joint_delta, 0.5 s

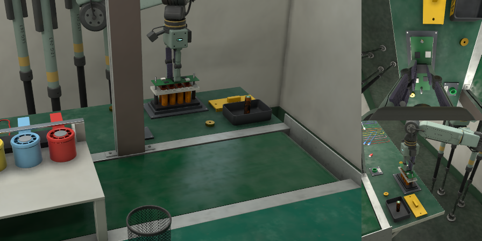R joints -50 106 80 105 72 95 58, 696 -40 118, 0 0 -100, 91 -42 0, 23. Torso joints 546. Camera 1673 -971 633, -64 63 -45, 70 72 1

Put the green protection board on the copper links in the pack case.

R499497504503504496499510
